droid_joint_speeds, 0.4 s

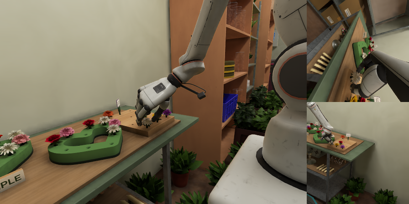R joints 28 14 131 -86 -52 12, 564 -85 74, 55 -15 -82, 26 97 0, 29, tips 21 31 177, 22 101 178, 8 61 104, -14 57 93, -30 56 84. Torso joints 516. Base. Camera 92 404 318, 64 -73 -24, -76 -65 -6

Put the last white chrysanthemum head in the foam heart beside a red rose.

[-0.01, -0.14, -0.02, -0.14, -0.03, 0.23, 0.93, 0.000, 0.021, -0.003, 0.001, -0.021, -0.004, 0.001, 0.000, -0.015, 0.000, 0.001, -0.013, 0.002, 0.003, -0.008, 0.000, 0.000, 0.000, 0.000]
